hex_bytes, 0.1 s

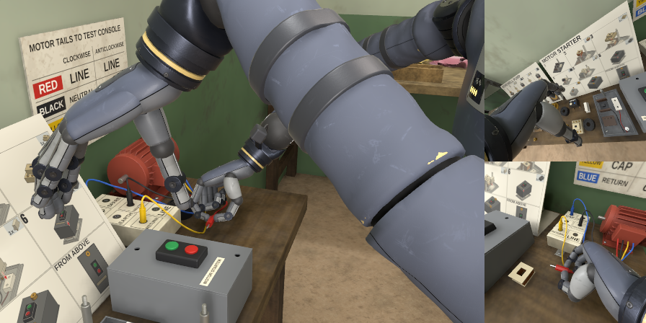R -57 468 791, -12 87 -49, -97 -1 24, 0, tips 18 36 106, 18 58 108, 6 44 64, -10 41 57, -22 41 52. L -114 208 401, 0 100 0, 100 0 -3, 96, tips 15 12 123, 21 -106 124, 4 -106 125, -13 -107 122, -28 -104 102. Base. Camera 1275, 0 39 92, 100 -1 0

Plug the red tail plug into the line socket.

81E7FD7D1800800800FEE800800800800800800800800800800800800800800800800800800800800800000800800800800800800800800800800800800800800800800800800
